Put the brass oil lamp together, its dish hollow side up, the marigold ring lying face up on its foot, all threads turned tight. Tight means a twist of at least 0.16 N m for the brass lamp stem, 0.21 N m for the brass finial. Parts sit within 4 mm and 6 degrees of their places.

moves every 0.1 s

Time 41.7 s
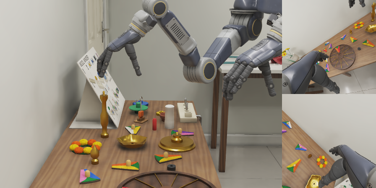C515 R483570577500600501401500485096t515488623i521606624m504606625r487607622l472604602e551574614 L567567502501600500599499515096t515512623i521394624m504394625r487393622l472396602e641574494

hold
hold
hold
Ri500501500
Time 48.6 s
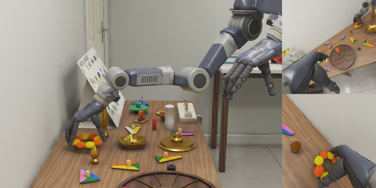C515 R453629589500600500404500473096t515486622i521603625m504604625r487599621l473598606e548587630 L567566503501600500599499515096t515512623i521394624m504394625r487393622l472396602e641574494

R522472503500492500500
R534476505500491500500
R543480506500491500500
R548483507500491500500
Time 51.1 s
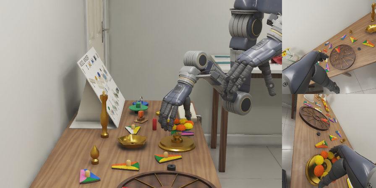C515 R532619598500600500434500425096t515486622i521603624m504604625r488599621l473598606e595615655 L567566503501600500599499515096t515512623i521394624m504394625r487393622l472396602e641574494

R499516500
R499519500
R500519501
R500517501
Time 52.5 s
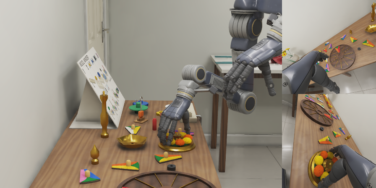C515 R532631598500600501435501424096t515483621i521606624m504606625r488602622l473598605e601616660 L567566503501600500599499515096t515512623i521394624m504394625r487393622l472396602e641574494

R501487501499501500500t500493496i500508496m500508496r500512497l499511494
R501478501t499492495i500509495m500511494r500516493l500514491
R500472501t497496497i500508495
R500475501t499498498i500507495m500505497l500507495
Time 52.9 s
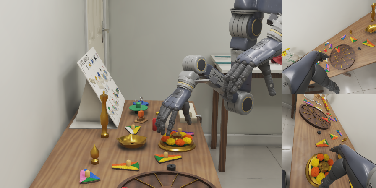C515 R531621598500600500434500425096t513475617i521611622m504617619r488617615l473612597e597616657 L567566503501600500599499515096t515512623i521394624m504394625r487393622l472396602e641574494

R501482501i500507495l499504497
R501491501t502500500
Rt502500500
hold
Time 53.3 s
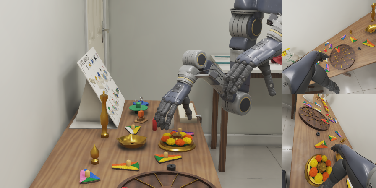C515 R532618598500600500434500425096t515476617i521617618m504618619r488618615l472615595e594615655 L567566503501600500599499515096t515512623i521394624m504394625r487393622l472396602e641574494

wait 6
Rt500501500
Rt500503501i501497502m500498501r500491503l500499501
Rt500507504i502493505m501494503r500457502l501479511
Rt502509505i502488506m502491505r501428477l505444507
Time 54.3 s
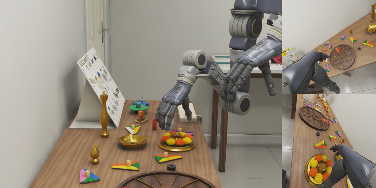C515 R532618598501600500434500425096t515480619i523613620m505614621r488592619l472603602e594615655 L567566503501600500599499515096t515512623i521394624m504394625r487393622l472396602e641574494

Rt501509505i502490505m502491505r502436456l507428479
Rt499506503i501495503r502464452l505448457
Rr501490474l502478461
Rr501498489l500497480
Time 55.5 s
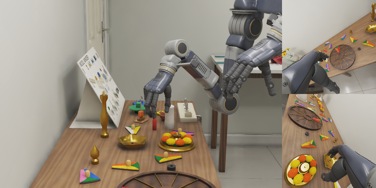C515 R514608604501600500434500425059t515510624i523584626m506583625r490540566l479539560e580612646 L567566503501600500599499515096t515512623i521394624m504394625r487393622l472396602e641574494

R458475516500499501500t500504500i500496500m500495500e460482481
R458475515t500503500i500495500m500496500e461479485
R459475515t500499500i500499500m500499500
R459475515t500504500i500497500m500497500r500500499l500500499
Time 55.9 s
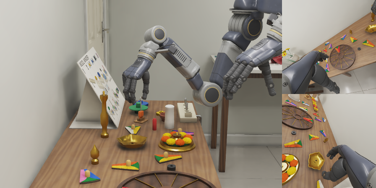C515 R495597611500600500435500424050t515514624i523579626m506578625r490540566l479539560e563603640 L567566503501600500599499515096t515512623i521394624m504394625r487393622l472396602e641574494

R459476515t500502500i500498500m500499500r501500500l501500500
R458475515t500503500m500498500r501500500
R458475516t500501500m500501500r500500501
R461478515500500501500
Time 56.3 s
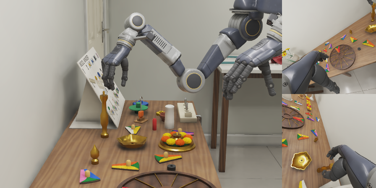C515 R476587617501600500435500424046t515516624i523577626m506577625r491540566l479539560e547590640 L567566503501600500599499515096t515512623i521394624m504394625r487393622l472396602e641574494

R465484513
R474493510
R488504506
R498508502
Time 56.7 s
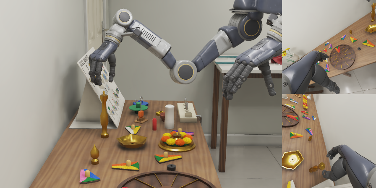C515 R467586620500600500435500424047t515516624i523577626m506577625r490540566l479539560e540582643 L567566503501600500599499515096t515512623i521394624m504394625r487393622l472396602e641574494

hold
hold
R501500501
R501500501500499500500
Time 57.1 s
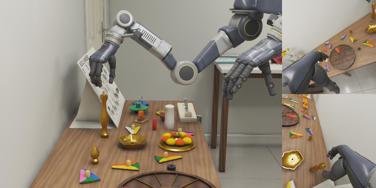C515 R467586620500600500435500424047t515516624i523577626m506577625r490540566l479539560e540583643 L567566503501600500599499515096t515512623i521394624m504394625r487393622l472396602e641574494

R501500501
R501500501500500500500
Lt505497501i500497499m500499500
R501499501 Lt534476502i501487494m500492499r500497499
Lt557446489i503478488m500478495r499488496l498496497
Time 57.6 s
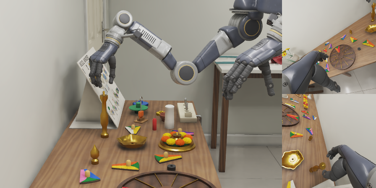C515 R467587620500600500435500424047t515516624i523577626m506577625r490540566l479539560e540583643 L567566503501600500599499515096t524507625i521391623m504392625r487393621l472396602e641574494

Lt554419469i505468477m500465486r497475488l494493495
Lt517410453i505474479m500468483r496472484l491487489
Lt487431460m500479486r496480486l490484486
Li501494493m500489491r498489491l493488489
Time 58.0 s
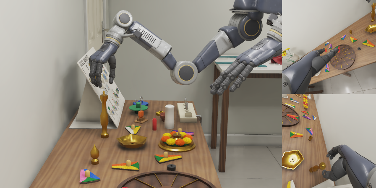C515 R467587620500600500435500424047t515516624i523577626m506577625r490540566l479539560e540583643 L567566503501600500599499515038t572411583i526361603m504355609r484364606l464386595e641574494

Lt488490495i499501501m500496497
Lt495505506i493522517m500521513r500507505l499500499
Lt494520512i490554526m500570517r502544519l502522513
Lt484533511i493577520m502599484r505587501l510562511
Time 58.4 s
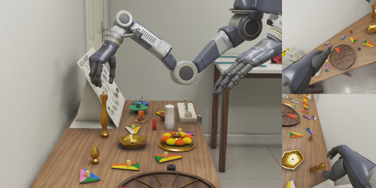C515 R467586620500600500435500424047t515516624i523577626m506577625r490540566l479539560e540583643 L567566503501600500599499515012t557405583i520382618m504376621r483372612l461385593e641574494

Lt472543502i497569507m502581456r506587464l516577481
Lt470540494m503539452r505556446l513557460
Lt478527493l509523460
Lt490512496i501506498r501502485
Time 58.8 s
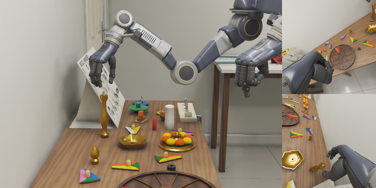C515 R467586620500600500435500424047t515516624i523577626m506577625r490540566l479539560e540583643 L567566503501600500599499515000t527452584i517449626m506456576r489460570l477461566e641574494

Lt495503497r501500496l501500494
Lt499501498
L501501501r500500499
L502504501501500499500t499500499
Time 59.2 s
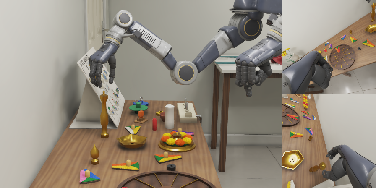C515 R467586620500600500435500424047t515516624i523577626m506577625r490540566l479539560e540583643 L567567503501600500599499515000t523456581i518454624m506456574r490460566l478461560e641574494

L503507502503500498500
L504510502504500498500i499498501e505504505
L504513502504500498500t499499500i499498501e507505506
L505515503505500497500e507507507
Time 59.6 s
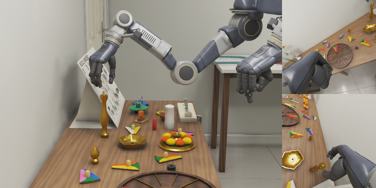C515 R467587620500600500435500424047t515516624i523577626m506577625r490540566l479539560e540583643 L568571503504600506599495514000t522456580i517453624m506456574r490460566l478461560e643576496

L506518504507500496500e507508509
L507521505508501496500e509510511
L507523507509501496500e510511513
L507525509510501496500e510512514
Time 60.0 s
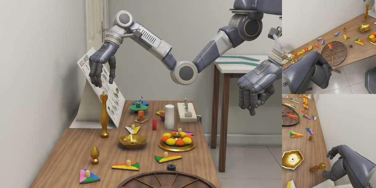C515 R467586620500600500435500424047t515516624i523577626m506577625r490540566l479539560e540583643 L571581505510598518598487512000t521456581i517453624m506456574r490460566l478461560e647581501

L507527511511501497500e510513517
L507529513511501497500e510515519
L507529516512501497500e509515520
L507529520514502497500e508515521
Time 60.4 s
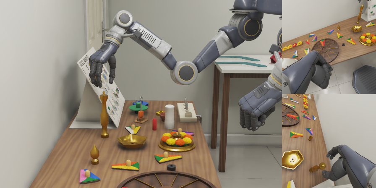C515 R467586620500600500435500424047t515516624i523577626m506577625r490540566l479539560e540583643 L574593511516593534598480508000t521456581i517453624m506456574r490460566l478461560e652587510

L505529524515502498500e508515523
L503529527515502500500e506516526
L502528530516503501500e504517527
L499525534516503502500e501517528
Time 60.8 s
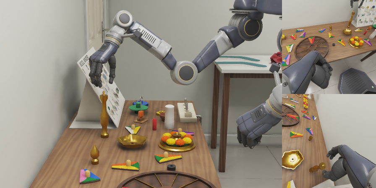C515 R467587620500600500435500424047t515516624i523577626m506577625r490540566l479539560e540583643 L575606524519581555598478499000t521456581i517453624m506456574r490460566l478461560e655594521

L496522537516503503500e499516529
L493519540517504504500e496516529
L489515542517505506500e493517529
L486510544516504508500
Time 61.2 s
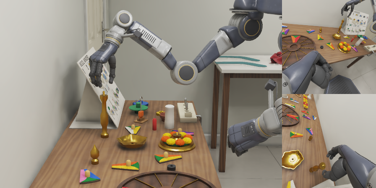C515 R467586620500600500435500424047t515516624i523577626m506577625r490540566l479539560e540583643 L572614542518566573598486488000t521456581i517453624m506456574r490460566l478461560e653602534

L483505545516504509500
L480500545515505510500e484515527
L476495544514505512500e479516527
L474490543513505513500e476514525
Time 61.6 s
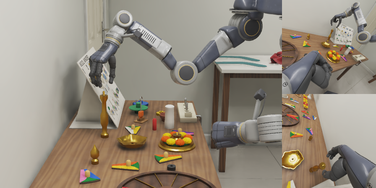C515 R467587620500600500435500424047t515516624i523577626m506577625r490540566l479539560e540583643 L563614562515549586598505480000t521456581i517453624m506456574r490460566l478461560e647608547

L473485542512506514500e474512522
L472481540511506516500e472511519
L471477537509505516500e470510516
L471474534507505516500e468509513
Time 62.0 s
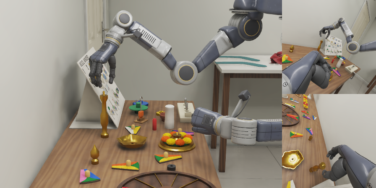C515 R467587620500600500435500424047t515516624i523577626m506577625r490540566l479539560e540583643 L550606580513537592592530474000t521456581i517453624m506456574r490460566l478461560e635613555

L472471531505506517500e466507509
L475470528504506518500e465505505
L476470525502506517500
L478471523500506517500
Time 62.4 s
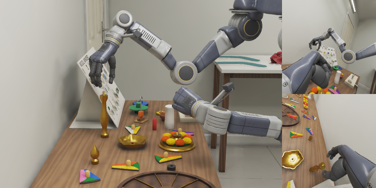C515 R467587620500600500435500424047t515516624i523577626m506577625r490540566l479539560e540583643 L538593592513535593578554469000t521456581i517453624m506456574r490460566l478461560e619616558

L481472522499506517500e467500493
L483475519497505516500e469498488
L485479515495504515500e470497485
L488483514494505514500e471495483
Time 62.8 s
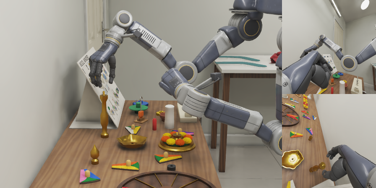C515 R467587620500600500435500424047t515516624i523577626m506577625r490540566l479539560e540583643 L530583601511542590559570460000t521456581i517453624m506456574r490460566l478461560e605615554

L489487511492505513500e472493480
L490491509491504513500e474492477
L491496507490504511500e478491475
L492501504489503510500e480489474
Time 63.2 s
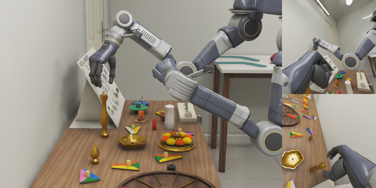C515 R467587620500600500435500424047t515516624i523577626m506577625r490540566l479539560e540583643 L525579604508556583542573446000t521456581i517453624m506456574r490460566l478461560e594612544

L493505502489503509500e483488474
L494509499489503508500e486487474
L494513496488502506500e488486473
L494516494488502505500e490486473
